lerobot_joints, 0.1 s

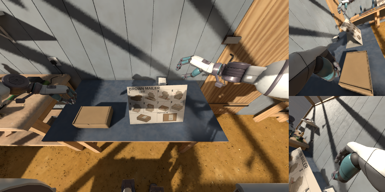R joints 120 76 -121 118 18 6 67, 658 -235 1162, 44 47 -77, 52 56 64, 35, tips 21 30 154, 30 85 154, 6 86 155. L joints 42 86 -45 98 128 -51 -64, 551 496 995, 1 -16 -99, -56 82 -14, 0, tips 21 -51 152, 30 -66 155, 6 -64 154. Torso joints 542. Base. Head 0 49. Camera 142 -2 1517, 66 0 -75, 0 -100 0
{"right_j1.pos": 119.6, "right_j2.pos": 76.1, "right_j3.pos": -121.5, "right_j4.pos": 117.6, "right_j5.pos": 18.2, "right_j6.pos": 6.3, "right_j7.pos": 66.8, "right_grip.pos": 29, "right_thumb_x.pos": 21.4, "right_thumb_y.pos": 30.5, "right_thumb_z.pos": 153.6, "right_index_x.pos": 29.6, "right_index_y.pos": 85.0, "right_index_z.pos": 154.3, "right_middle_x.pos": 5.7, "right_middle_y.pos": 85.7, "right_middle_z.pos": 154.9, "left_j1.pos": 41.8, "left_j2.pos": 86.0, "left_j3.pos": -44.8, "left_j4.pos": 98.1, "left_j5.pos": 127.9, "left_j6.pos": -50.9, "left_j7.pos": -64.1, "left_grip.pos": 0, "left_thumb_x.pos": 20.7, "left_thumb_y.pos": -51.1, "left_thumb_z.pos": 152.4, "left_index_x.pos": 29.7, "left_index_y.pos": -65.8, "left_index_z.pos": 154.5, "left_middle_x.pos": 5.8, "left_middle_y.pos": -64.1, "left_middle_z.pos": 153.7, "t1.pos": 541.7, "forward.pos": 0.0, "left.pos": 0.0, "turn_left.pos": 0.0, "pan.pos": -0.1, "tilt.pos": 48.7}

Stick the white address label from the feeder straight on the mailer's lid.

{"right_j1.pos": 119.5, "right_j2.pos": 75.9, "right_j3.pos": -121.4, "right_j4.pos": 117.7, "right_j5.pos": 18.2, "right_j6.pos": 6.0, "right_j7.pos": 66.7, "right_grip.pos": 29, "right_thumb_x.pos": 21.4, "right_thumb_y.pos": 31.2, "right_thumb_z.pos": 153.0, "right_index_x.pos": 29.6, "right_index_y.pos": 85.1, "right_index_z.pos": 154.3, "right_middle_x.pos": 5.9, "right_middle_y.pos": 85.5, "right_middle_z.pos": 155.2, "left_j1.pos": 41.8, "left_j2.pos": 85.9, "left_j3.pos": -44.9, "left_j4.pos": 97.8, "left_j5.pos": 128.2, "left_j6.pos": -51.0, "left_j7.pos": -64.5, "left_grip.pos": 0, "left_thumb_x.pos": 20.9, "left_thumb_y.pos": -53.5, "left_thumb_z.pos": 151.7, "left_index_x.pos": 29.6, "left_index_y.pos": -63.6, "left_index_z.pos": 153.7, "left_middle_x.pos": 5.9, "left_middle_y.pos": -63.5, "left_middle_z.pos": 154.4, "t1.pos": 541.7, "forward.pos": 2.4, "left.pos": -9.5, "turn_left.pos": 0.0, "pan.pos": 0.0, "tilt.pos": 48.6}
